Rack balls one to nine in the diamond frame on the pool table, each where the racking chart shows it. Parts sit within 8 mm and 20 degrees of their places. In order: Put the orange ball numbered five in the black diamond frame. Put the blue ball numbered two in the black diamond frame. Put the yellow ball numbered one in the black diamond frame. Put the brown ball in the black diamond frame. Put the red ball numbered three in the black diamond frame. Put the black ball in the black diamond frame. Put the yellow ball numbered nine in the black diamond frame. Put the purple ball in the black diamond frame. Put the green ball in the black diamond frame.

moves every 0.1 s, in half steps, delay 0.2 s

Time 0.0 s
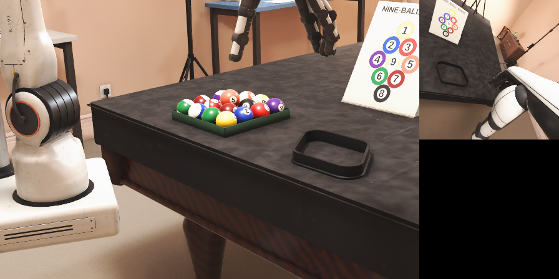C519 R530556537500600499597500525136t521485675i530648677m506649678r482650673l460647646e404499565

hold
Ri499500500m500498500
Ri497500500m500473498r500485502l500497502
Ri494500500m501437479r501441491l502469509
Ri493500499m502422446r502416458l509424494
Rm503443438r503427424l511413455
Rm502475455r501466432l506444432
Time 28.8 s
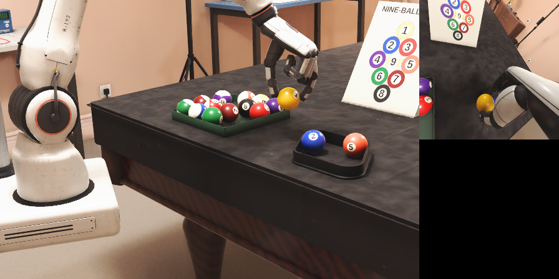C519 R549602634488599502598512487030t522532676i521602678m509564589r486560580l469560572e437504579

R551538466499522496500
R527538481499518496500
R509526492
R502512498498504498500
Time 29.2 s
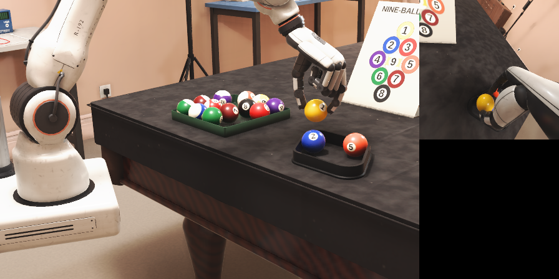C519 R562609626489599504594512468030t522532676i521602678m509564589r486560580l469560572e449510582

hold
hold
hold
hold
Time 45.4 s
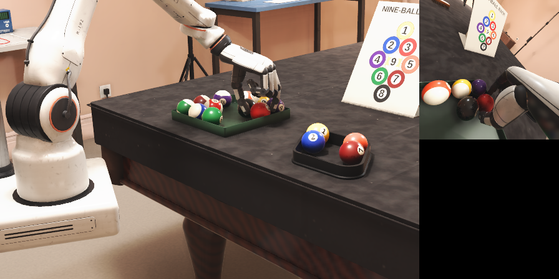C519 R530623677510599499599490490031t521530677i521603678m509562605r486557593l470555584e438513601

R500486498t501525494i502476494m500500495r500500496l501501497
R500468498r500500496l501501497
R501442494500496500500t502524494m500500496r499501496l500501497
R506424487500488500500m500500496r499501496l500501497
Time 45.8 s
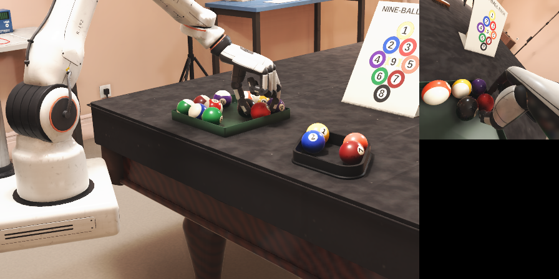C519 R530622677510599499599490490029t521532676i522602678m509562598r486557588l470557579e438512601

R520420464502478500500
R535432438500468502500m500501496r500501496l500501497
R548456422500464502500
R554478419502464500500
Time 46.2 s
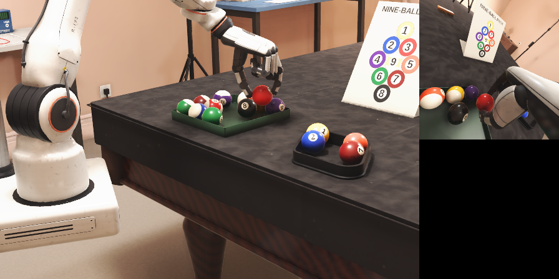C519 R532608674511599500599489499028t522532676i521602677m509562593r486558583l470558575e435508593

R547492424502470500500m500502498r500502498l500501499
R537496436502476500500
R531498447502480500500
R528496454502482500500
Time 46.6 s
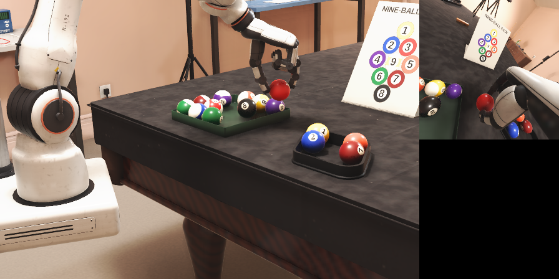C519 R543603658510600502596490525029t522532676i521602677m509563590r486559580l469559573e433503581

R523496461500484500500
R520496466500486500500t501524495r499501499
R518496468502488500500
R518496468502490498500
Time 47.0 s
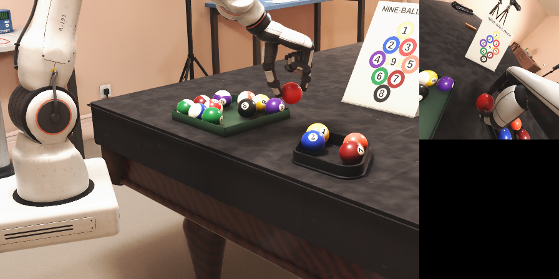C519 R549603649509600504592490539030t522532676i521602677m509564589r486560580l469560572e434503577

R517498470500490500500
R517498470500488500500
R517496470502488500500
R516496468502488500500
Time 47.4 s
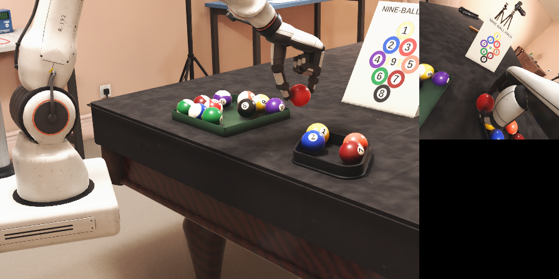C519 R553603642509599505588490546030t521532677i521602677m509564589r485561579l469560572e436503575

R518496466500486500500
R522498463500486500500
R523498461500486500500
R525498459502484500500
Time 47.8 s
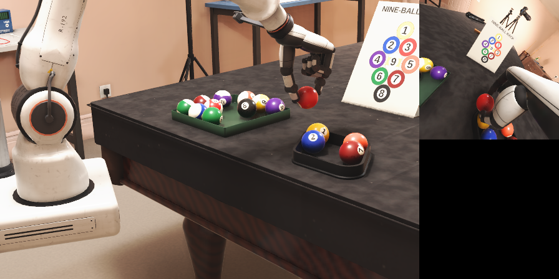C519 R558603636508599506583490554030t521532677i521602677m509564589r485561579l469560572e439504573

R528498454502480500500
R531502449500478500500
R534512445500476500500
R534522443502476500500
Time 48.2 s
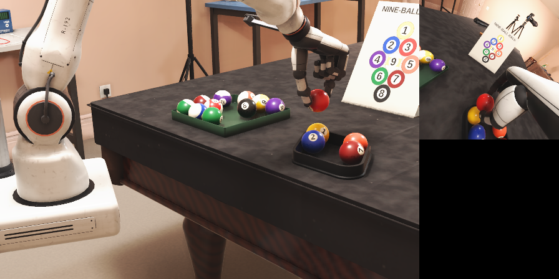C519 R563603627508599507576490564030t521532677i521602677m509564589r485561579l469560572e444505571

R526534456502478500500
R517540472502480500500
R506528487500488500500
R501512494500496500500
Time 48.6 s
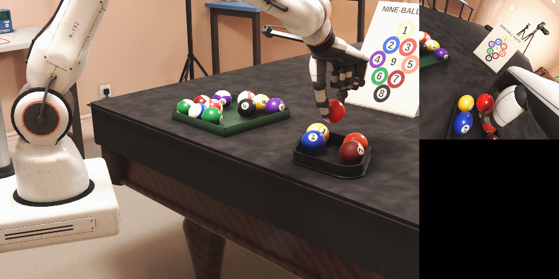C519 R571608616506599508563490577030t521532677i521602677m509564589r485561579l469560572e454510568

R498500498500498498500
hold
hold
hold
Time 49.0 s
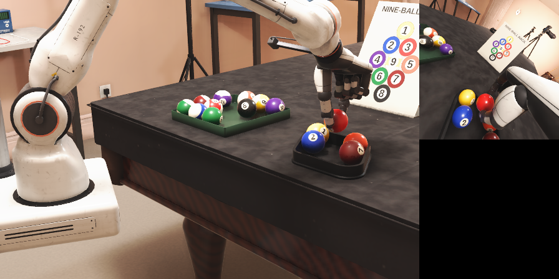C519 R572612615506599509558489581030t521532677i521602677m509564589r485561579l469560572e458512568

R499508496
R501520494
R501532494
R500532498500500500500
R498528498
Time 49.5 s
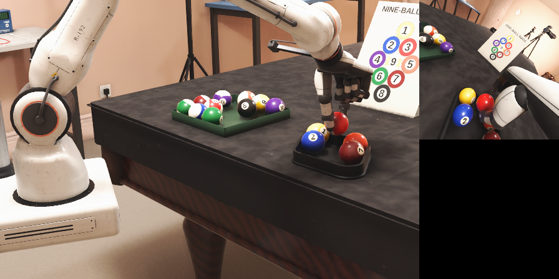C519 R572615614506599508558490581030t521532677i521602677m509564589r485561579l469560572e459513568

R498524498
R498518498
R498512500
hold
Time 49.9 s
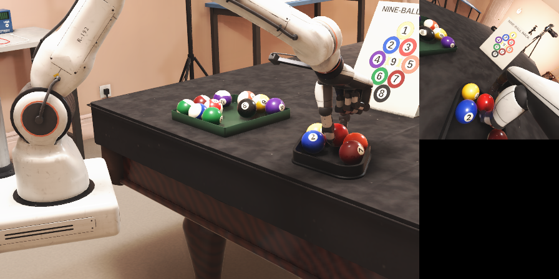C519 R572622614506599508558490581030t521532677i521602677m509564589r485561579l469560572e462515568

hold
hold
R498500498t500513498i502488498
R498502498t500501500i500500501
Rt500499500i500501500
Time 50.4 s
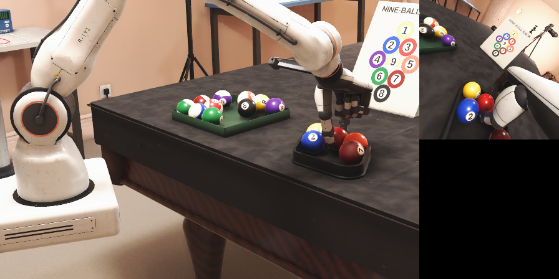C519 R572624614506599508558490581030t521532677i521602677m509564589r485561579l469560572e462515568

R500500498t500499500i500502500
R500488500t500498500i500502500
R498470500t500497500i500502500
R493442505500496500500t500494500i500505500m500498506r500500504l501497503
